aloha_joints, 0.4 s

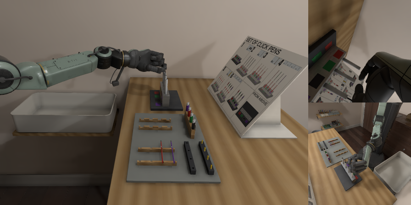R joints -31 22 75 -63 -26 -22, 787 270 960, 86 -48 -14, 49 87 1, 3, tips 22 40 129, 24 72 131, 8 52 89, -13 48 79. Torso joints 662. Camera 544 -578 1225, 20 88 -43, 98 -21 3
[-0.543, 0.375, 1.301, -1.094, -0.457, -0.378, 0.03, 0.022, 0.040, 0.129, 0.024, 0.072, 0.131, 0.008, 0.052, 0.089, -0.013, 0.048, 0.079, 0.662]

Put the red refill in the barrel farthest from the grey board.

[-0.581, 0.330, 1.406, -1.037, -0.534, -0.419, 0.03, 0.023, 0.039, 0.129, 0.024, 0.072, 0.131, 0.008, 0.052, 0.089, -0.013, 0.048, 0.080, 0.662]
